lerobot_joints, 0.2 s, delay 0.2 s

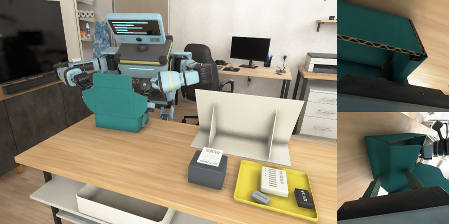R joints 112 57 -83 118 92 -40 51, 516 -107 891, 29 73 -62, -24 68 69, 64. L joints 128 34 -104 113 64 -73 81, 547 123 822, 42 -2 -91, 6 100 0, 14. Torso joints 322. Base. Camera 1619 528 1350, -90 -22 -37, -24 97 1
{"right_j1.pos": 112.0, "right_j2.pos": 56.6, "right_j3.pos": -83.4, "right_j4.pos": 118.4, "right_j5.pos": 91.9, "right_j6.pos": -39.6, "right_j7.pos": 51.1, "right_grip.pos": 58, "left_j1.pos": 127.6, "left_j2.pos": 34.3, "left_j3.pos": -103.7, "left_j4.pos": 112.9, "left_j5.pos": 64.3, "left_j6.pos": -73.3, "left_j7.pos": 81.2, "left_grip.pos": 13, "t1.pos": 322.4, "forward.pos": 0.0, "left.pos": 0.0, "turn_left.pos": 0.0}

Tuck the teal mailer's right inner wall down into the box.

{"right_j1.pos": 120.8, "right_j2.pos": 45.2, "right_j3.pos": -88.5, "right_j4.pos": 119.6, "right_j5.pos": 70.6, "right_j6.pos": -60.2, "right_j7.pos": 76.5, "right_grip.pos": 58, "left_j1.pos": 126.9, "left_j2.pos": 34.1, "left_j3.pos": -104.3, "left_j4.pos": 112.9, "left_j5.pos": 62.6, "left_j6.pos": -72.8, "left_j7.pos": 81.9, "left_grip.pos": 13, "t1.pos": 322.2, "forward.pos": 0.2, "left.pos": -0.1, "turn_left.pos": 0.0}
